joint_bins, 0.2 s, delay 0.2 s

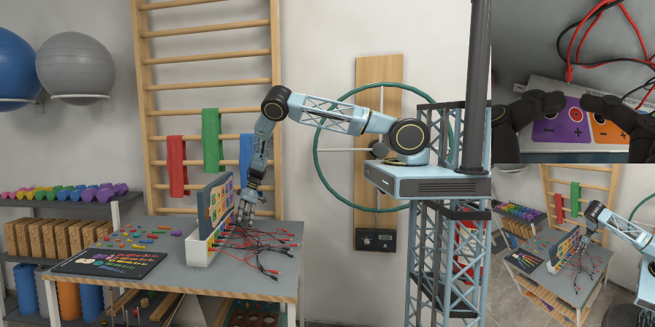R joints 7 69 -38 93 -88 -53 -23, 741 -334 864, 37 21 -91, -27 96 11, 15, tips 0 -20 158, 30 125 157, 0 18 160, -30 125 157. Torso joints 665. Camera 542 1211 1394, 10 -98 -15, -99 -10 -4

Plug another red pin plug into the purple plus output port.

129 132 130 126 133 130 122 25 128 128 128 128 128 128 128 128 128 128 128 128 128
